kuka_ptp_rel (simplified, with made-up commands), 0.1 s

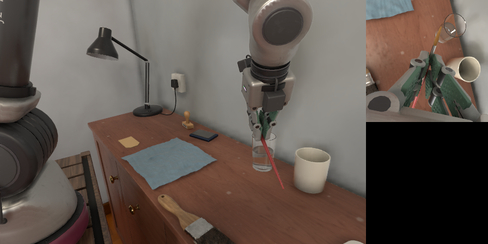R joints 14 15 113 32 48 -102, 736 -164 996, 23 35 -91, 91 -40 8, 7. Camera 385 -529 1208, 38 85 -36, 90 -44 -8

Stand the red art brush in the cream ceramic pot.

PTP_REL {A1 1.33, A2 1.13, A3 -2.87, A4 3.89, A5 3.12, A6 -3.38}
GRIP(0.0)
